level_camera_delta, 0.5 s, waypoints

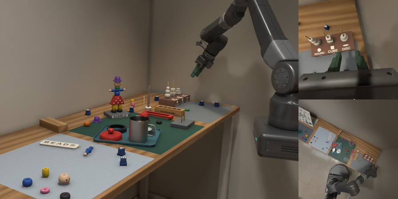R 260 302 1921, -44 84 32, 59 0 81, 35. Base. Camera 458, 1 23 97, 100 -4 0

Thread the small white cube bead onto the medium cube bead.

R601525463506530506500 B500500500
